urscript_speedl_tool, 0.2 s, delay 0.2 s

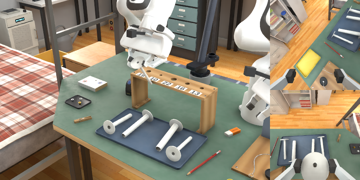R -6 497 1152, -42 77 -48, -76 0 65, 54. L 318 521 835, -68 71 -16, 1 23 97, 80. Camera 1467, -2 47 88, 100 3 0

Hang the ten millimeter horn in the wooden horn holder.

speedl(in_tool([-0.083, -0.002, -0.134, 0.00, -0.09, -0.02]), a=5) # right
rq_move(112) # right
speedl(in_tool([0.000, 0.000, 0.000, 0.00, 0.00, 0.00]), a=5) # left
rq_move(0) # left
